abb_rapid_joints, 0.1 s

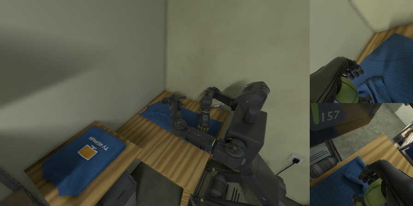R joints 79 33 -68 134 101 -85 -7, 243 -54 902, 1 -23 -97, -31 92 -22, 38, tips 15 20 124, 21 73 125, 4 73 125, -13 74 121, -28 76 109. L joints 86 -4 -84 58 56 -52 33, 629 -154 894, 19 -7 -98, -80 57 -20, 56, tips 15 -11 124, 21 -82 126, 4 -82 125, -13 -83 122, -28 -84 109. Torso joints 313. Base. Camera 107 793 1745, 46 -65 -60, -83 -56 -2
T_ROB_R: MoveAbsJ [78.5,33.2,-67.8,133.8,100.8,-84.7,-6.8], vmax, fine, tool0;
T_ROB_R: g_MoveTo 37.6;
T_ROB_R: Set_thumb [15.3,20.5,124.4];
T_ROB_R: Set_index [20.7,72.8,125.3];
T_ROB_R: Set_middle [4.0,73.4,125.2];
T_ROB_R: Set_ring [-12.6,74.0,121.4];
T_ROB_R: Set_little [-27.7,75.6,109.1];
T_ROB_L: MoveAbsJ [86.1,-3.8,-83.7,57.6,55.9,-51.8,33.4], vmax, fine, tool0;
T_ROB_L: g_MoveTo 55.8;
T_ROB_L: Set_thumb [15.0,-11.4,124.1];
T_ROB_L: Set_index [20.6,-82.1,125.7];
T_ROB_L: Set_middle [3.7,-82.3,125.1];
T_ROB_L: Set_ring [-12.6,-82.7,121.7];
T_ROB_L: Set_little [-27.5,-84.5,109.4];
Set_torso [312.6];
Set_base [0.0,0.0,0.0];

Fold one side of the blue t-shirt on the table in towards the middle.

T_ROB_R: MoveAbsJ [77.6,33.4,-67.9,134.6,100.1,-83.6,-6.7], vmax, fine, tool0;
T_ROB_R: g_MoveTo 27.7;
T_ROB_R: Set_thumb [15.3,26.4,123.9];
T_ROB_R: Set_index [20.7,68.9,125.3];
T_ROB_R: Set_middle [4.0,70.5,125.2];
T_ROB_R: Set_ring [-12.6,70.0,121.4];
T_ROB_R: Set_little [-27.7,71.7,109.1];
T_ROB_L: MoveAbsJ [86.1,-4.4,-84.5,56.8,56.0,-50.1,28.7], vmax, fine, tool0;
T_ROB_L: g_MoveTo 32.5;
T_ROB_L: Set_thumb [15.1,-24.8,124.2];
T_ROB_L: Set_index [20.6,-70.2,125.7];
T_ROB_L: Set_middle [3.7,-69.9,125.1];
T_ROB_L: Set_ring [-12.6,-70.3,121.7];
T_ROB_L: Set_little [-27.5,-73.0,109.4];
